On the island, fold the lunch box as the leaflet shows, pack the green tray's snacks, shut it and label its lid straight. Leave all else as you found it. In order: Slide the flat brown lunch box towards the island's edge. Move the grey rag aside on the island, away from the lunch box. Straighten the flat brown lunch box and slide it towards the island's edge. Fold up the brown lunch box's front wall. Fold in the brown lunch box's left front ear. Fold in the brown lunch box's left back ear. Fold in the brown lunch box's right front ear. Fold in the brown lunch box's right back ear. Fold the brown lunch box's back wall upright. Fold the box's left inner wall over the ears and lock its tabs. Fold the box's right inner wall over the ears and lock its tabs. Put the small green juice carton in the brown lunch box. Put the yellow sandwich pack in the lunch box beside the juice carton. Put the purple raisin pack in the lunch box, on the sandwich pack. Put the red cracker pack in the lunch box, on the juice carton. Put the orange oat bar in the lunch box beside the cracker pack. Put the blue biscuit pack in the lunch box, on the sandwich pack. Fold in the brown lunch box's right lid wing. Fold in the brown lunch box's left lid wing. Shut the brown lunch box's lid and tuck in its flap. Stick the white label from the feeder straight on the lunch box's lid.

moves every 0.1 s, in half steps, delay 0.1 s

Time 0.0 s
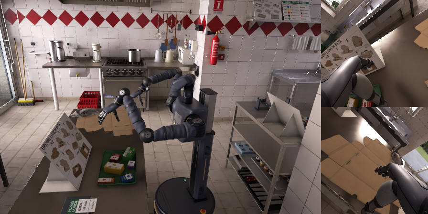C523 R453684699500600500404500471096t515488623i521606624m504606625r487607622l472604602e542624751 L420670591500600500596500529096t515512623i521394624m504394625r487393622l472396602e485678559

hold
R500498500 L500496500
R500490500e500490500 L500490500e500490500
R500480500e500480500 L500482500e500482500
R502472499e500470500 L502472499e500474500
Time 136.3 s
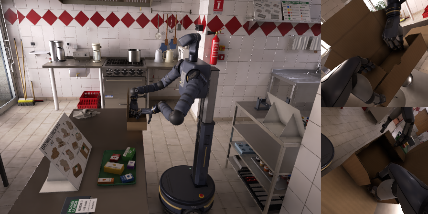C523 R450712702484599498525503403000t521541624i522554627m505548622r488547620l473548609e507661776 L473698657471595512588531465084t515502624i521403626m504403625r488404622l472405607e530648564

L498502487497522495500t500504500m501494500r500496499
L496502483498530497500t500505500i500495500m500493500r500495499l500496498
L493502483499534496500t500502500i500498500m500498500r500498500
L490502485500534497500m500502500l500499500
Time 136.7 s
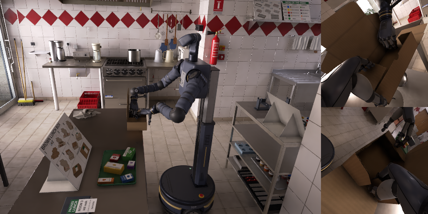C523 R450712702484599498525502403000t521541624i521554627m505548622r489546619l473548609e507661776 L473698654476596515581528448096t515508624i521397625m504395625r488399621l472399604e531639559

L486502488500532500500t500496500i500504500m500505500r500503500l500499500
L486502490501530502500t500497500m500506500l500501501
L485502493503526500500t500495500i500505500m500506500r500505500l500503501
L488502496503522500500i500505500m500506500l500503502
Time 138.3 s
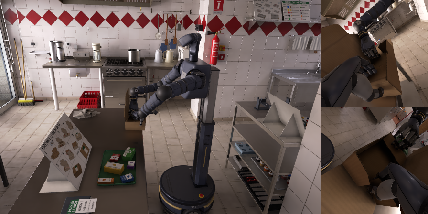C523 R449712702483599499525503403000t521541624i521554626m504547622r489547619l473548609e507661776 L465700651491595529526531408046t517484624i521426625m504420625r488421622l472418610e504605571

L491528509477510494500t498500500i500497500m500502500r499500500l500501500
L495524503481506497500r500501500
L496520498483506497500t500494500i500503500m500501500r500506500l500506500
Rt498530484 L497518495486504498500t501491499i500504500r500505500
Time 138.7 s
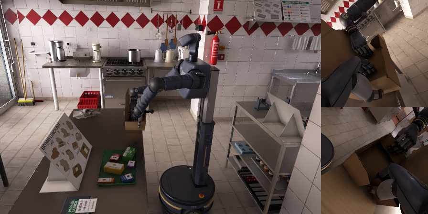C523 R449712702484599498525502403000t521541624i521554627m504547622r489547619l473548609e507661776 L464705652497599516519516403050t515486624i521421625m504420625r487421622l472419610e496600582

L498514497489504498500i500504500m500501500r500501500l500504500e487492524
L498512497489504498500t500493499i500503500m500502500r500501500l500503500e491498516
L498510497490504497500t500494500i500503500m500503500e494500512
L499510496490502497500t500493500i500504500m500503500l500502500e494502512
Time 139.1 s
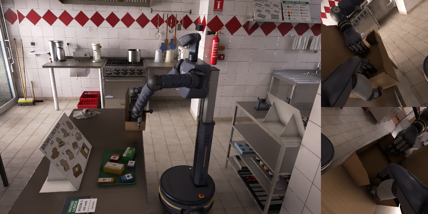C523 R449712702483599498525503403000t521541624i521554627m504547622r489547619l473548609e507661776 L463708651498600507516507402041t516480624i521425625m504421625r488423621l472424610e494599586

L499508496489502498500t500493499i500505499m500503500r500502500l500502500e494500512
L500508497489504498500t500492499i500506499m500504500r500503500l500503500e495496511
L498506497489504498500t500492498i500507499m500504499r500501500l500503500e495496511
L497502492496504498500t500491498i500507499r500502500l500503500
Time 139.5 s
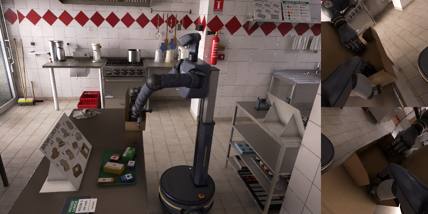C523 R449712702484599498525503403000t521541624i521554627m504547622r489547619l473548609e507661776 L463709650500600500514500401031t516474623i520429625m504426625r488426621l472427610e493598588

L495498489503504500500t500491498i500507499m500503500l500503500
L496496488t500490498i500507499m500503500r500502500
L497492492503502500500t500491498i500508499m500503500r500502500l500502500
L499490496t500491498i500509498m500504500r500502500l500503500
